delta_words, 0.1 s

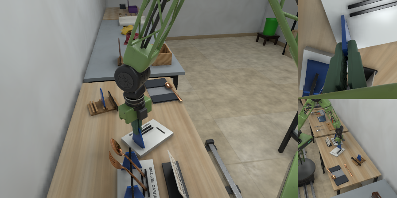R -49 510 542, 2 100 -2, 74 0 68, 5. Base. Camera 582, -1 55 84, 100 1 0

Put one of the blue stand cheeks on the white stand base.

R right 2 down 4 near 2 tipaway 1 tipleft 1 close 5 B500500500
